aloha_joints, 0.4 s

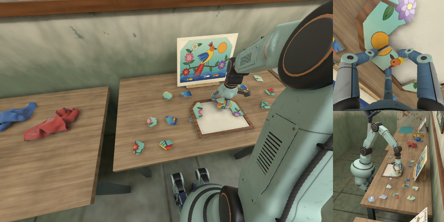R joints 21 15 108 -4 42 -130, 417 -198 36, 5 -14 -99, -37 92 -15, 52, tips 0 -35 146, 27 17 145, -31 17 146. Torso joints 172. Base. Head -10 55. Camera 50 197 561, 57 -10 -82, -17 -98 0
[0.374, 0.257, 1.878, -0.072, 0.736, -2.269, 0.37, 0.000, -0.035, 0.146, 0.027, 0.017, 0.145, -0.031, 0.017, 0.146, 0.172, 0.000, 0.000, 0.000, -0.176, 0.958]

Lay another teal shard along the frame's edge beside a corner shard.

[0.373, 0.271, 1.885, -0.074, 0.713, -2.265, 0.27, 0.000, -0.029, 0.144, 0.020, 0.013, 0.143, -0.023, 0.012, 0.144, 0.172, 0.000, 0.000, 0.000, -0.174, 0.959]
